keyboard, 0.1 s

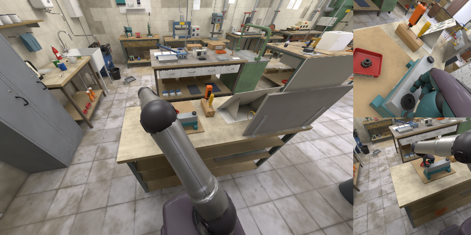R -68 554 597, 0 100 0, 93 1 36, 26, tips 15 19 124, 15 74 125, 6 44 69, -10 41 61, -22 40 55. Base. Camera 708, 0 69 72, 100 0 0

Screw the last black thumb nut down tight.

> r1 q12 x1 middle 0 0 1
